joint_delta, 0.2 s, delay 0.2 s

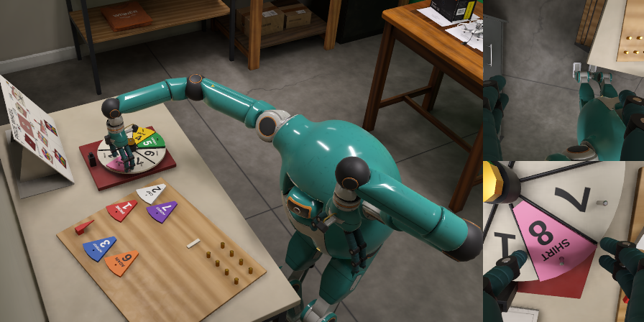R joints 51 94 -39 64 100 -84 -106, 436 -641 67, -1 2 -100, -4 100 2, 85, tips 0 -52 145, 12 50 147, -12 50 147. L joints 158 93 -92 108 -48 115 -35, 330 291 411, 0 0 -100, 0 -100 0, 126, tips 0 75 145, 12 -74 147, -12 -74 147. Torso joints 434. Base. Camera 1051 797 1426, -48 -58 -67, -79 62 3

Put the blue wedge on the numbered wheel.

R568499463507495475605501t500500500i500500500m500500500 L499500500500500499500500
